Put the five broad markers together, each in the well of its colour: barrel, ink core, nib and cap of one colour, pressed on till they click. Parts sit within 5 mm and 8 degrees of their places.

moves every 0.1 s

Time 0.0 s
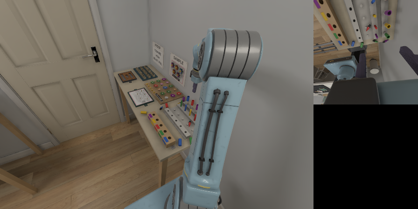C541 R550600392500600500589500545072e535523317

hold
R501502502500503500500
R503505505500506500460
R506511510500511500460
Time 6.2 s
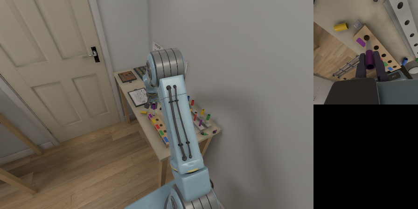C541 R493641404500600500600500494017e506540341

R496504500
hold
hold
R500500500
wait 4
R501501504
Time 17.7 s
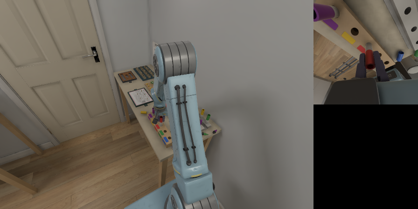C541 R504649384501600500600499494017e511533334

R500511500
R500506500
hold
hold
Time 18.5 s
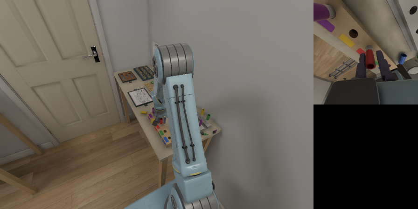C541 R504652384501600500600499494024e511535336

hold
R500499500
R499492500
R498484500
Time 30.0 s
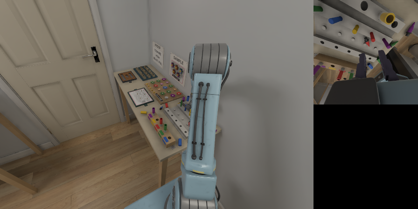C541 R558639399500600500589500455027e536536340

R536503519500509500500
R525504513500506500500
R516504509500504500500
R509504506
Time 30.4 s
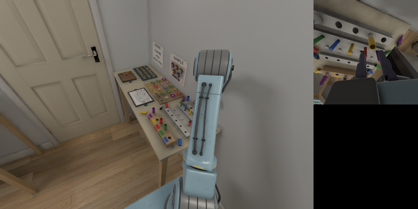C541 R570640405500600499585500447027e542542345

R505503503501501499500
R502502501
R501501500500501500500
hold
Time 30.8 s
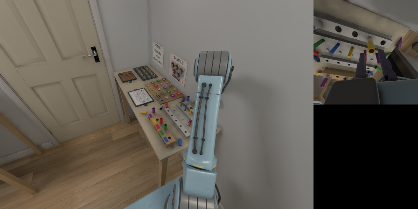C541 R572641406500600500584500445027e543543346

R500500500500500500500
hold
hold
hold
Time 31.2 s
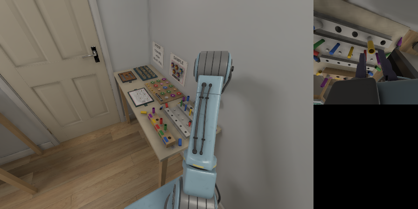C541 R572641406500600500584500445027e543543346

R500507500
R500515500
R500522500
R500523500
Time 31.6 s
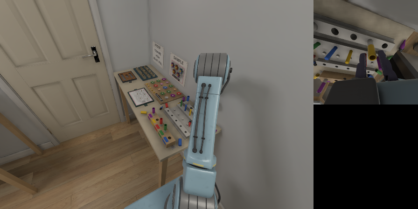C541 R572648406500600500584500445027e543545349

R500518500
R500510499
R502504498
hold
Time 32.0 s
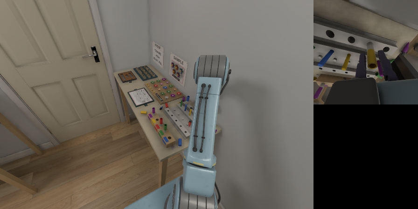C541 R572652406500600500584500445027e544548351

R502500499
R501500500500500500487
hold
R500500500
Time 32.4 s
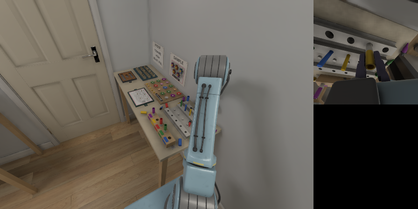C541 R573652405500600500584500445017e545548351

hold
R499500500500500500494
hold
hold
hold
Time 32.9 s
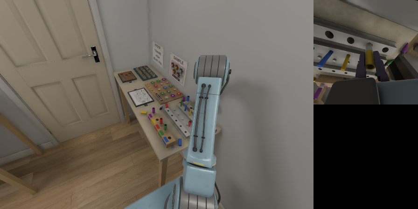C541 R572652405501600500584500445017e544548351

R499491500
R499482500
R497472500
R494467499500499501500
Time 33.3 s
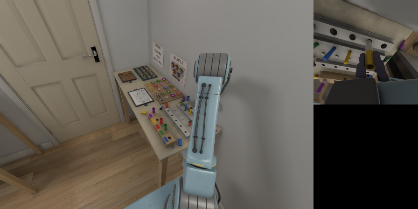C541 R572645406500600500584500445017e543544348

R488467498500497500500
R480472498500495500500
R468478498500493500500
R459483497500492500500
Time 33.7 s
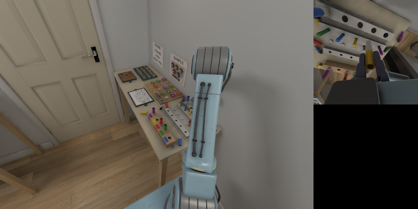C541 R563633405500600500587500451017e538538341

R451491496500490500500
R447497495499489500500
R445502495500489500500
R444506496500489500500
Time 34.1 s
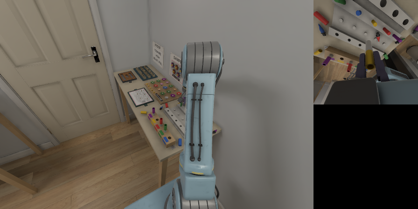C541 R541631403500600500594500465017e528534337

R445508496500489500500
R446510496500489500500
R446511495500489501500
R447511495500489501500
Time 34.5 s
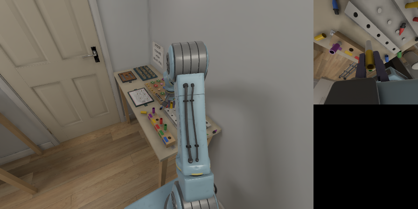C541 R517635401500600500598500482017e519534336

R454511496500491500500
R463510497500493500500
R475509498500495500500
R485507499500496500500
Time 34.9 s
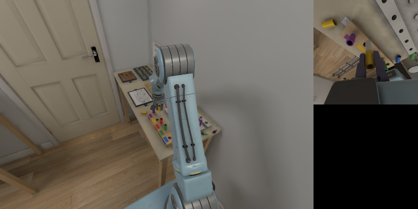C541 R501639399500600500600500493017e512536337

R492505499
R496504500
hold
hold
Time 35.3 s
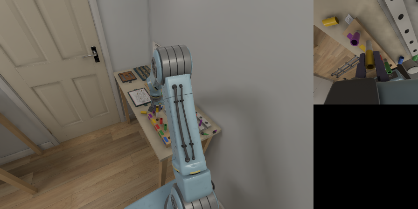C541 R499641399500600500600500495017e510537338

hold
hold
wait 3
R500502495
R500504490
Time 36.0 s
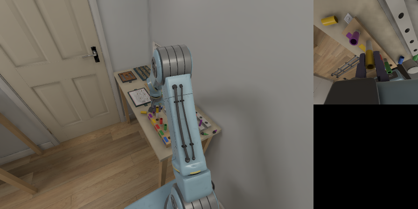C541 R499642398500600500600500495017e510537338

R499504491
R499503495
R500503498
R500503499
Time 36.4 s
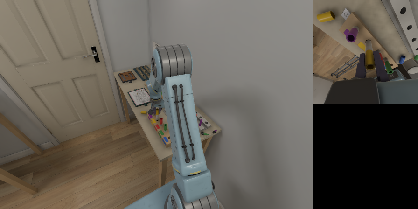C541 R499643396500600500600500495017e510536337

R500504500
R500505500
R500509500
R500512500
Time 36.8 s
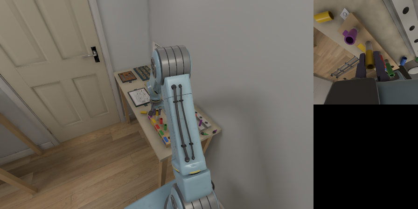C541 R499646396500600500600500495017e510537339

R500515500
R500515500
R500511500
R500506500
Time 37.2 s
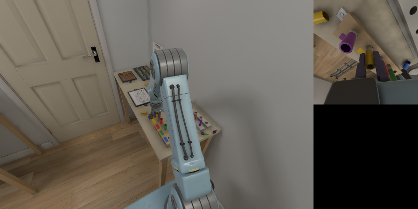C541 R499652395500600500600500495017e509540342

hold
R500501500
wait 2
R500500500500500500510
R500500500500500500507
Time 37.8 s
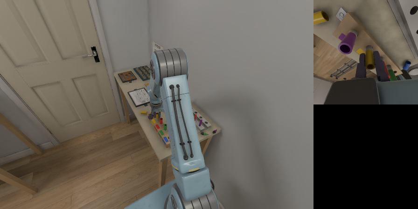C541 R498652395500600500600500495019e509540342

hold
hold
R499496500
R498488500
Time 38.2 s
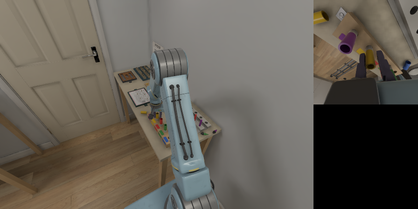C541 R498651395500600500600500494024e509540342

R498480500
R500476500500499500500
R504479503500497500500
R510487507499494500500
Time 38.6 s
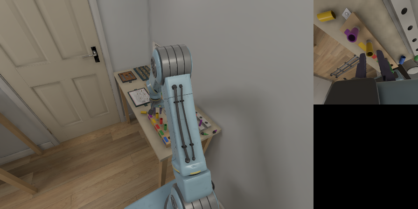C541 R499642396500600500600500496024e510536337

R518494512498489500507
R526496518498483500500
R534496524498478500500
R542497528497473499500
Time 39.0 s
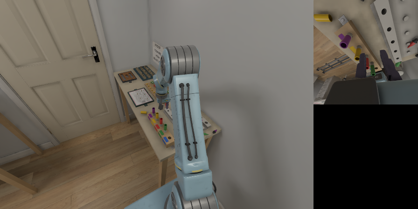C541 R509640403500600497598500520031e518538342

R547497531497470498500
R548498532497470498500
R547498532497470498500
R548499533497469498500
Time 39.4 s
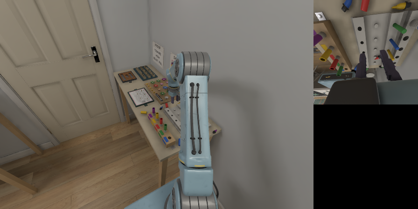C541 R529639417505600494579500561031e530546351

R547499531498469498496
R544500530498471498500
R540501527499475498500
R532503522499480498500
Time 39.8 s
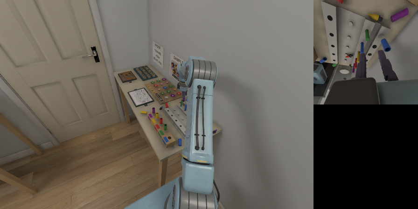C541 R548639430510599494547501588027e540556358

R523503515500485498500
R514504510500490499500
R508504506500494499500
R504504503
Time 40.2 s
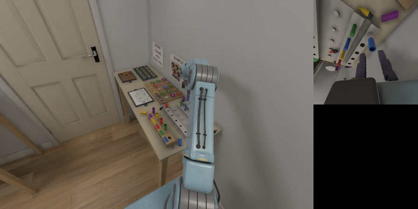C541 R556640435513599495532500595027e543561361

hold
R500501500
hold
hold
